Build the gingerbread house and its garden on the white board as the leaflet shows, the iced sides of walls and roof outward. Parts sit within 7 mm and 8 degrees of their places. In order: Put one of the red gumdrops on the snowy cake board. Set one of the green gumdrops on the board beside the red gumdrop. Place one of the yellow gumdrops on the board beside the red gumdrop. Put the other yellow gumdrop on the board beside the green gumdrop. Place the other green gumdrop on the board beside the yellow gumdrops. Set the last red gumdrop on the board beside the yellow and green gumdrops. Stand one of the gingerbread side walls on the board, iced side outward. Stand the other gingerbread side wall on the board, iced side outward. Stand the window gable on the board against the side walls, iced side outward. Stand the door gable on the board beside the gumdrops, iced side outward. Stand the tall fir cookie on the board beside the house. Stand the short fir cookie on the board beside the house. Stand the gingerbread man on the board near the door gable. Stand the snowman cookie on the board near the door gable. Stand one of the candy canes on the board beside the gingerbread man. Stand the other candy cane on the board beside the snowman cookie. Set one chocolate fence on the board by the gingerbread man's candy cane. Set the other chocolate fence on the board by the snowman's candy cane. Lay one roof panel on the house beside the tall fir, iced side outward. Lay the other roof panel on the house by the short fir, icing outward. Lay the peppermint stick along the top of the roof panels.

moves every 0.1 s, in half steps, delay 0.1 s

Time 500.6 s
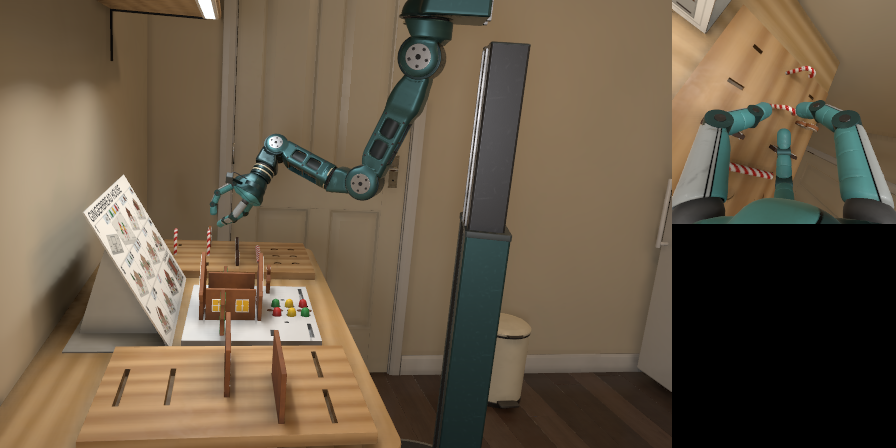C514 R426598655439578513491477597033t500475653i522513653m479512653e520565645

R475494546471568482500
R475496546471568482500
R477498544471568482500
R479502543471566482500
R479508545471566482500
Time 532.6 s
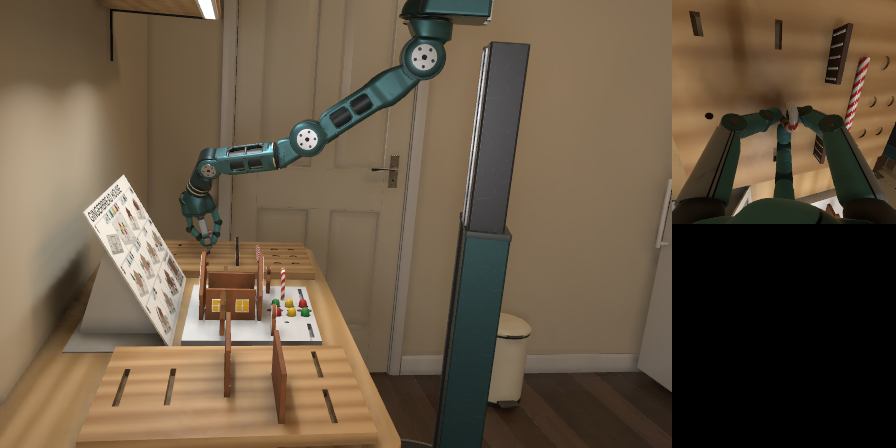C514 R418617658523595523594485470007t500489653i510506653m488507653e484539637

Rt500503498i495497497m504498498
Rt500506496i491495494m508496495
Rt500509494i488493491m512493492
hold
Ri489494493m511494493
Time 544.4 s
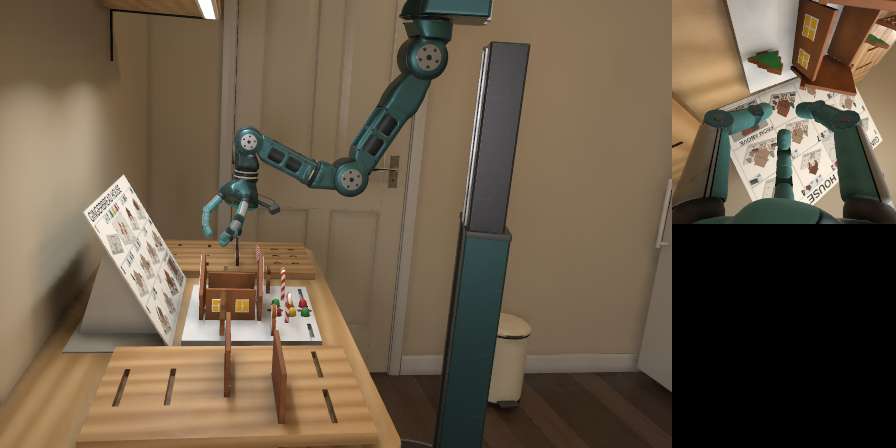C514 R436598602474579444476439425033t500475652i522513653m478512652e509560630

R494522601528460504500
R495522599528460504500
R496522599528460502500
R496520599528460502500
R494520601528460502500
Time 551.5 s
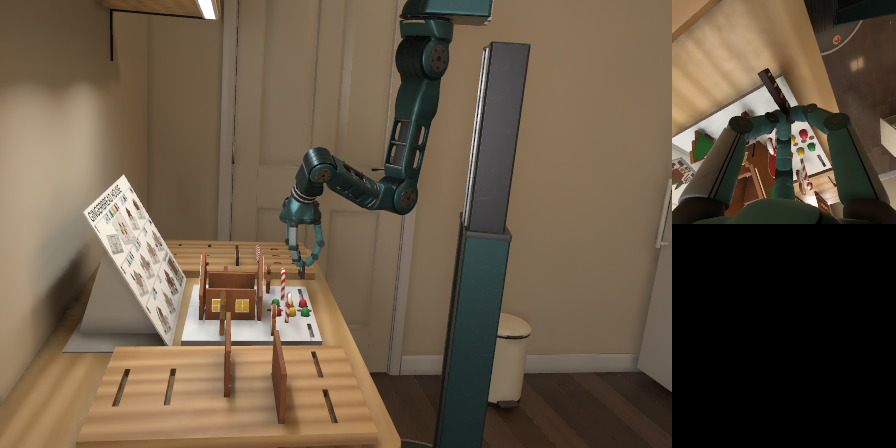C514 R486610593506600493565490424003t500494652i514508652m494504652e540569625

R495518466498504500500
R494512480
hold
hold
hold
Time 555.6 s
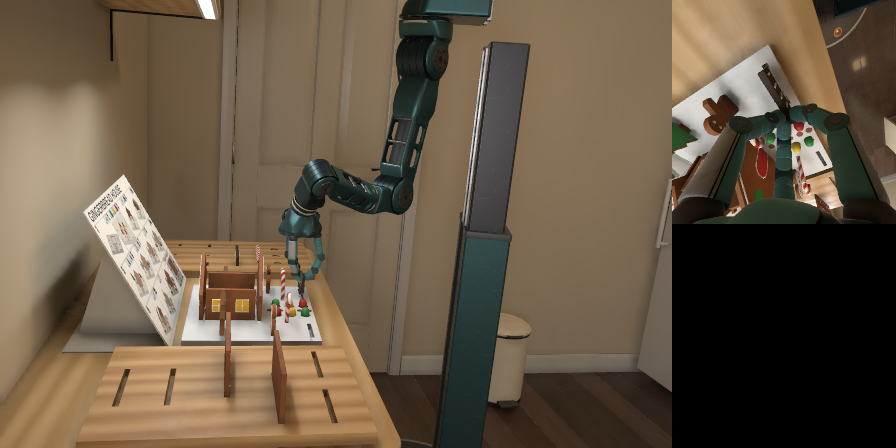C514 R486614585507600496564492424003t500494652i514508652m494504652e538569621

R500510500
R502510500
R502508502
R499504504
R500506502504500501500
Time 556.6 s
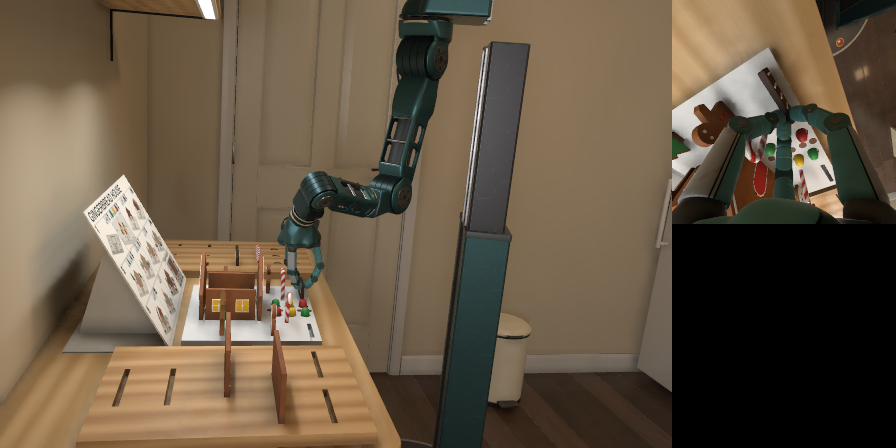C514 R486619585506600504564500423003t500494652i514508652m494504652e537568618

R500508498
R500506500
R500502500
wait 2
Rt500506497i493496496m506496496
Rt500499500i499500500m501500500
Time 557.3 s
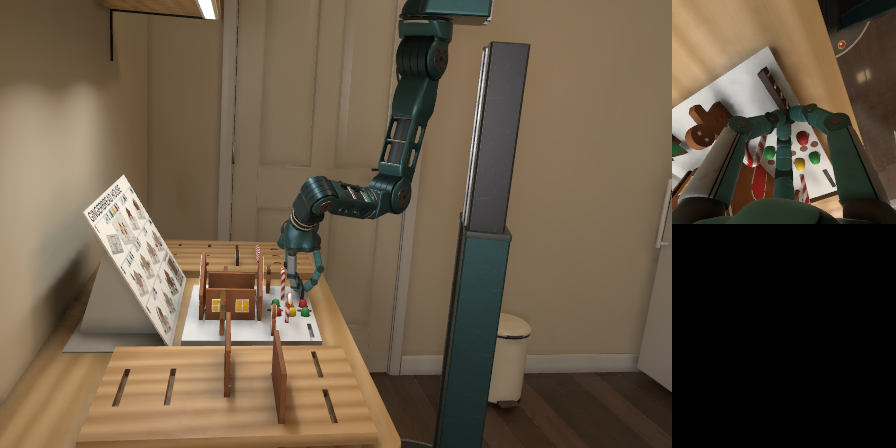C514 R486620584506600505564500423005t500493652i515509653m493504652e537568618

Ri501500500m499500500
Rt500499500i501501500m499501500
Rt500499499i501501499m498501499
Rt500498499i502501499m498501499
Rt500489500i507504500m492505500
Rt500487500i508505500m490506501
Ri505503500
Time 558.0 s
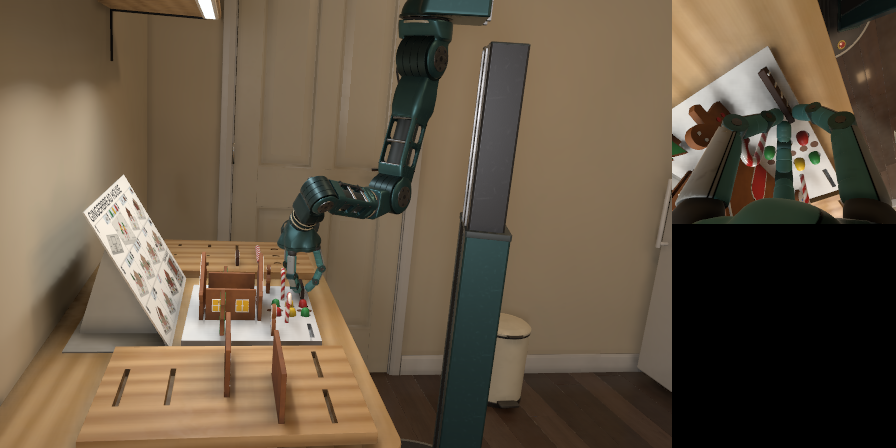C514 R486620584506600505564500423018t500485652i520512652m488507651e537568618

Rt500495500i501500500
Ri498499500
Ri497498500
Ri496498500
hold
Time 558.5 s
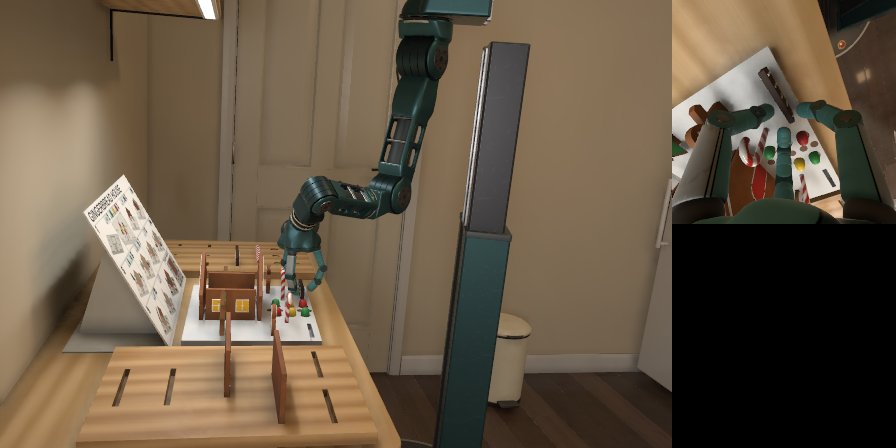C514 R486620584506600505564500423029t500478652i521512652m481511652e537568618

hold
hold
R500484500
R500468500t500497500i503502500m497502500
R504458503498498500500
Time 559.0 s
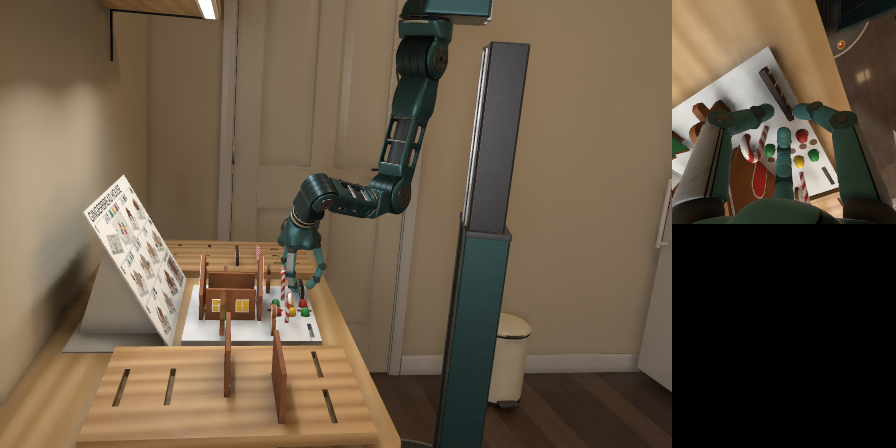C514 R486616584506600505564500423029t500477652i520511652m481511652e536568618

R505452513498494500500
R507448538496490501500
R502448564492486500500
R480460582494490501500
R456476587
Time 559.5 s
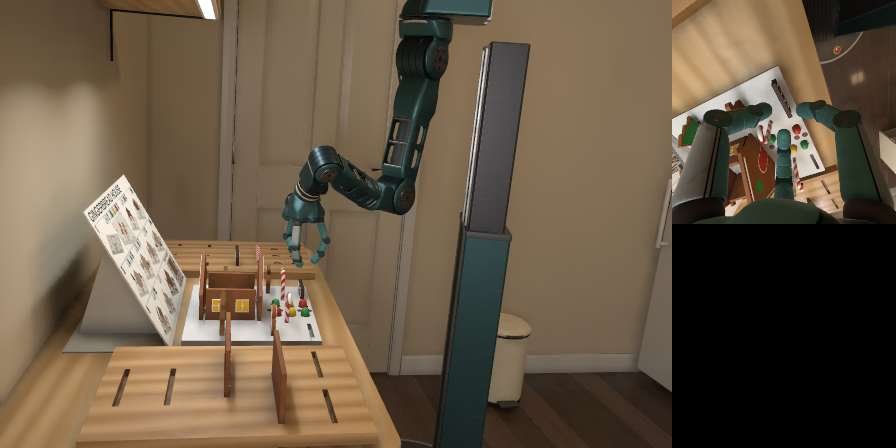C514 R485603597505600500571497429034t500475652i522513652m478513652e540570625

R438492584500502500500
R429502578502504500500
R426508575504504503500
R426514575504504503500
R426516575502506500500
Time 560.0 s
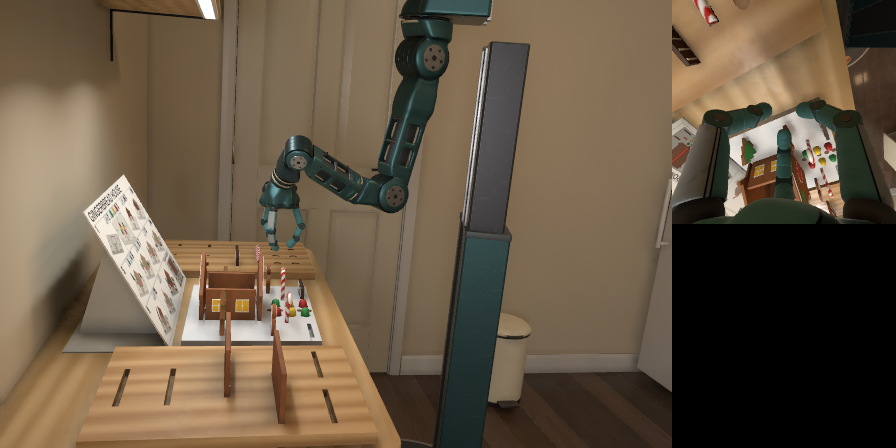C514 R467604619505600501569497427034t500475652i522513652m478513652e534569628

R426518575502506500500
R426522575502504502500
R426526573502504502500
R433528568502504502500
R440526566500504502500
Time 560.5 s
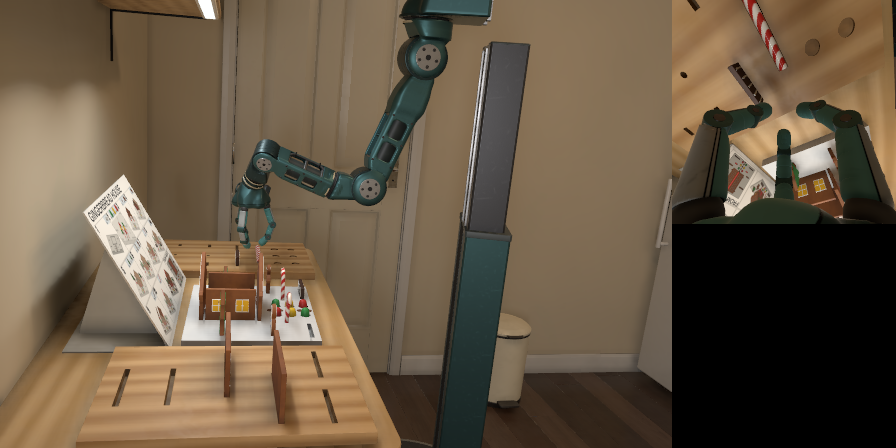C514 R447610639505600501565498424034t500475652i522513652m478513652e520565632

R452524556
R465520544500502502500
R478516528
R487508516
R495504507
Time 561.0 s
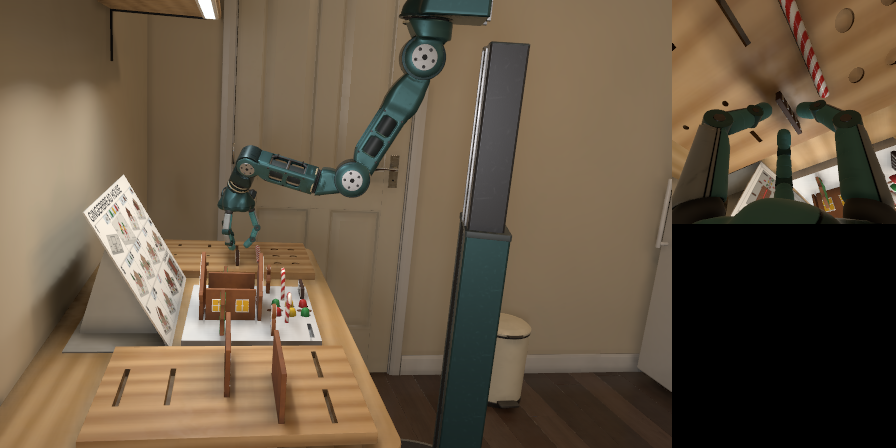C514 R438615650504600500564497423034t500475652i522513652m478513652e513562635

hold
hold
hold
hold
R500514498500502502500
R499528496502504502500
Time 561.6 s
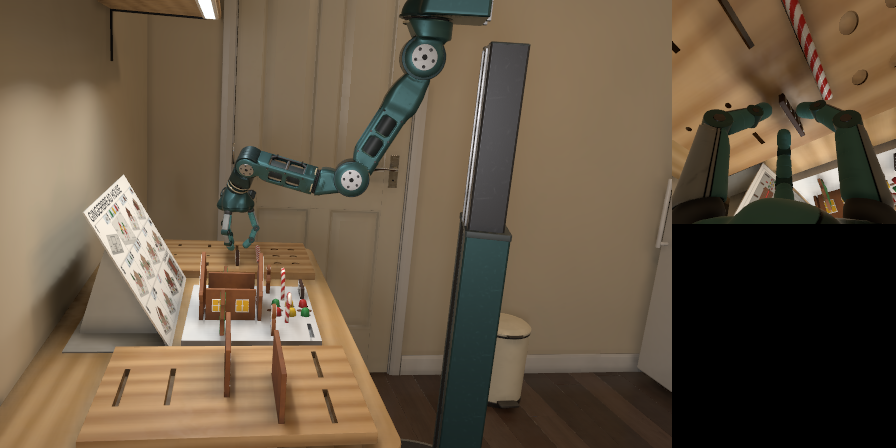C514 R438616650503600500564498423034t500475652i522513652m478513652e513562635

R499530496
R500526500
R500520502
R500514500
R500506500
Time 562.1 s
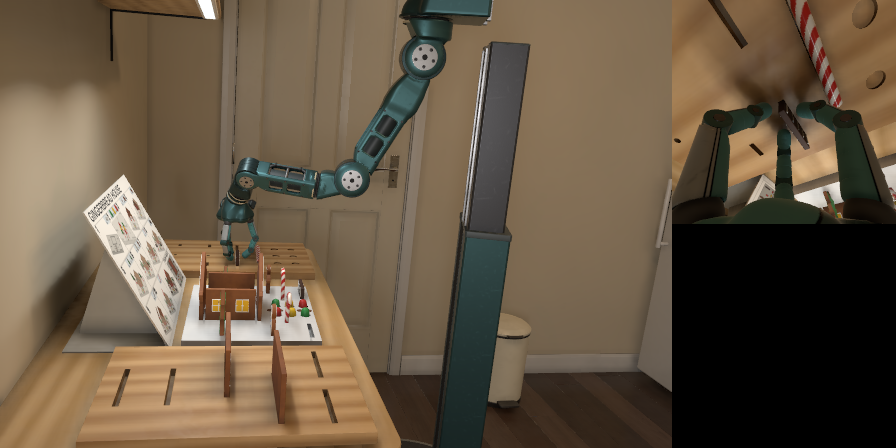C514 R438623650503600501563499422034t500475652i522513652m478513652e513562635

hold
hold
Rt500502500i498499500m502499500
Rt500504500i496498500m504497500
Rt500504500
Rt500504500i496498500m504497500
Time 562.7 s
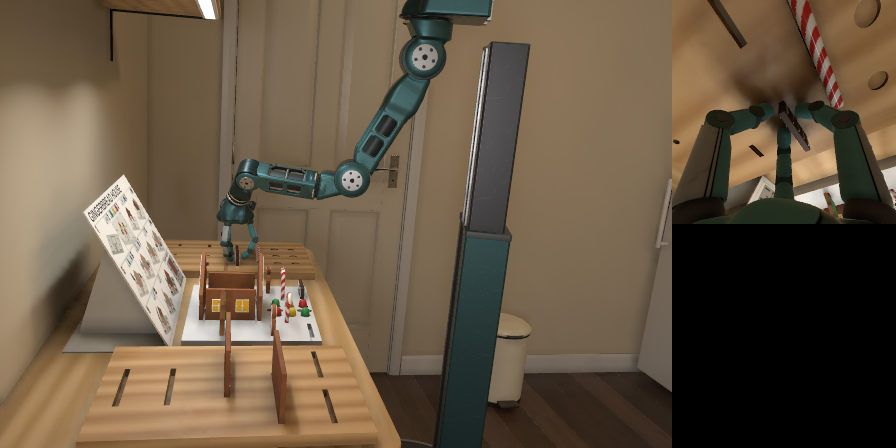C514 R438623650503600501563499422027t500478652i519511652m481511653e513562635

Rt500504500i496498500m505497500
Rt500504500i496498500
Rt500504500i496498500m505497500
Rt500504500i496497500m505497500
Rt500504500i496497500m505497500
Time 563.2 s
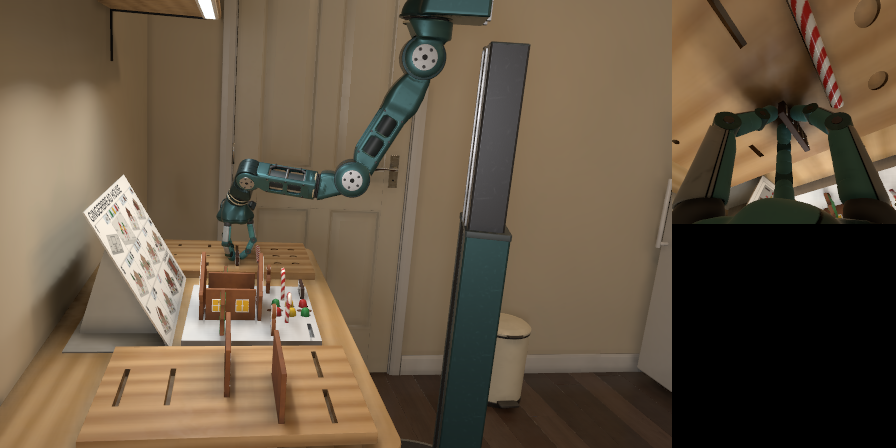C514 R438623650503600501563499422014t500484652i514508653m488507653e513562635

Rt500504500i495497500m505497500
Rt500504500i500500499m501500499
Rt500505500i500500499
Rt500505500
Rt500501499i497499499m502499499
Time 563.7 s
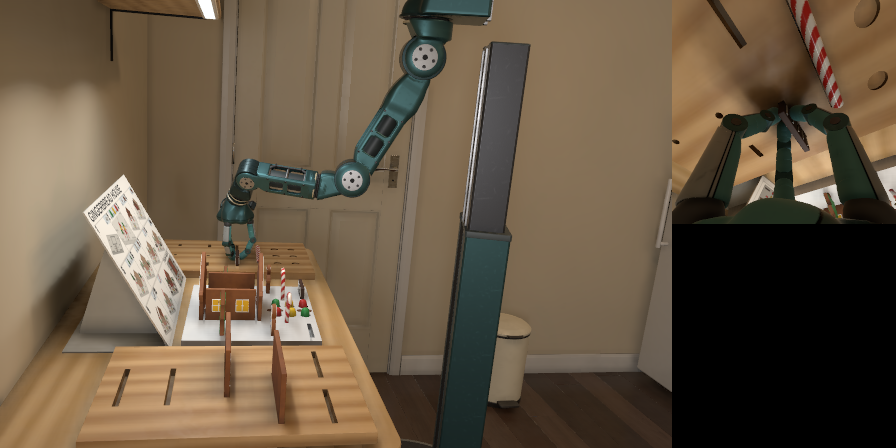C514 R438623650503600501563499422010t500490653i515509653m489506652e513562635

Rt500503498i491495496m507496497
Rt500507496i486492493m512493494
Rt500510494i485491491m513492492
hold
hold
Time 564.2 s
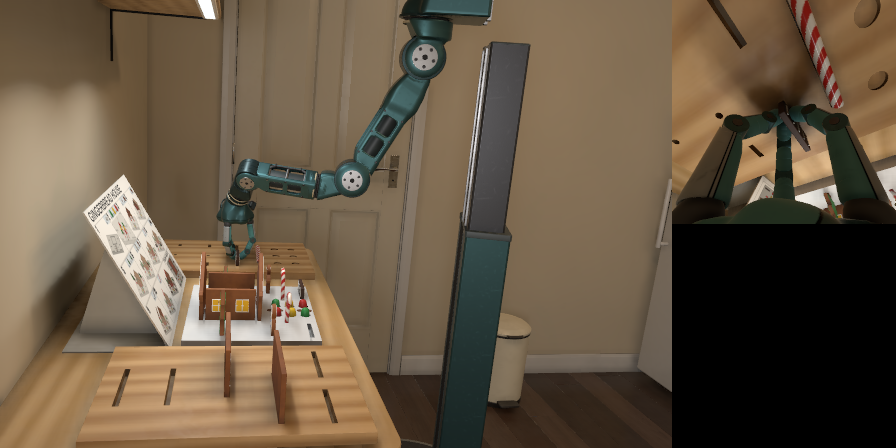C514 R438623650503600501563499422004t500492651i514508653m493504651e513562635

Rt500508496
hold
R500498500
R500486500
R500474500
R501470496
R505470487
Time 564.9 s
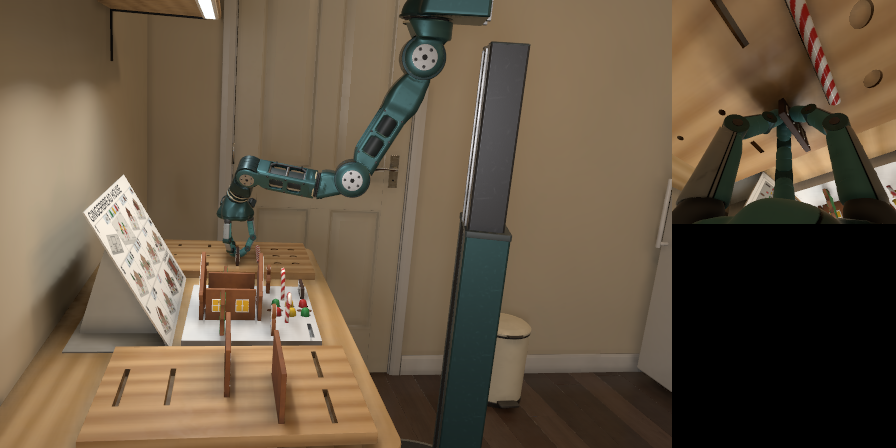C514 R438619650503600501563499422004t500492651i514508652m493504651e513562635

R512470462498498500500
R520468439496496501500
R526464420496494501500
R532462411496494501500
R535460407494494501500
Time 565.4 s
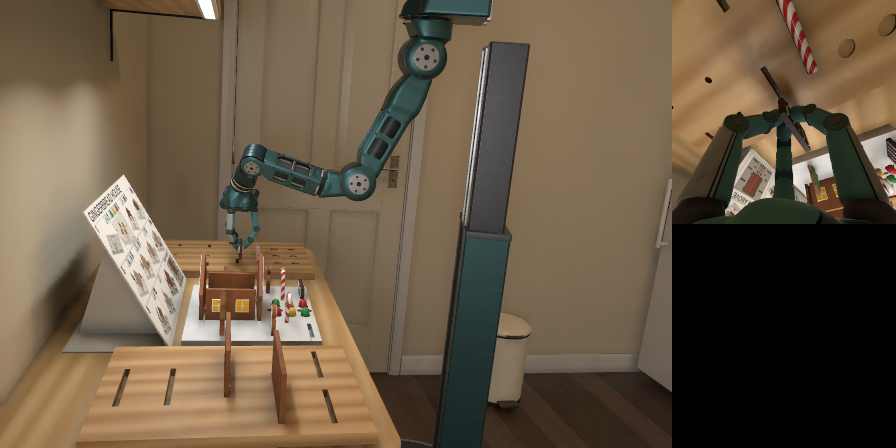C514 R443610634502600499566498425004t500492651i514508652m493504651e519564630

R535462407494494501500
R537464407494494501500
R539464408494492501500
R541468408493492503500
R545472409491494502500
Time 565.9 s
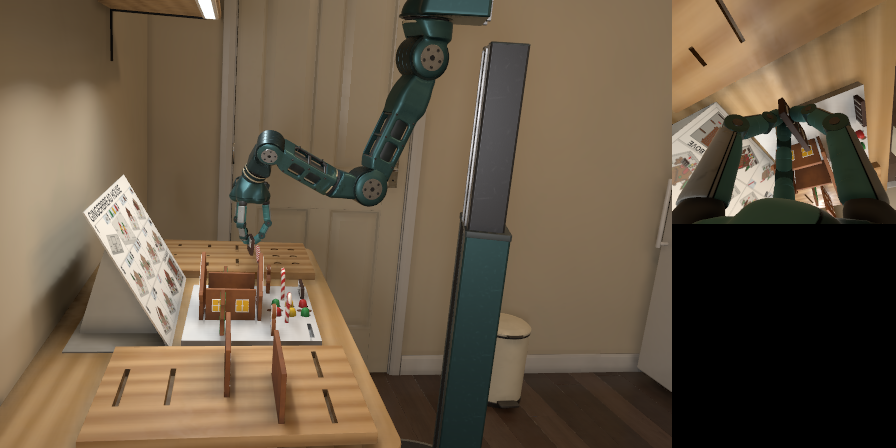C514 R453600609499600494570496429004t500492651i514508652m493504651e523565623

R549476410492494500500
R551478408494492501500
R553484409494492501500
R555492411492494500500
R558502414494494499500
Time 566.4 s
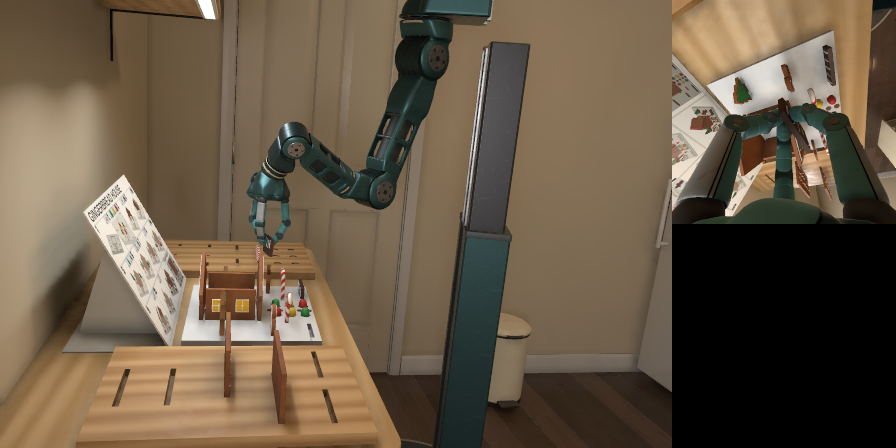C514 R467594583498599488575493434004t500492651i514508652m493504651e528565615

R564510417494494499500
R567522422496496497500
R568534426497496495500
R565540429497500495500
R559546430499504494500
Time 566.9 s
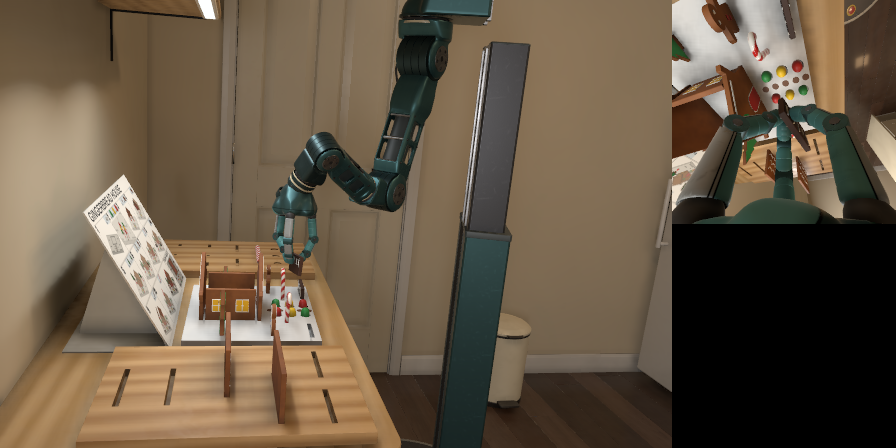C514 R485600561500599484577490437004t500492651i514508652m493504651e534565609

R545550429504508493500
R530550431508514491500
R509542445510520492500
R492530460507522493500
R488516477505518495500
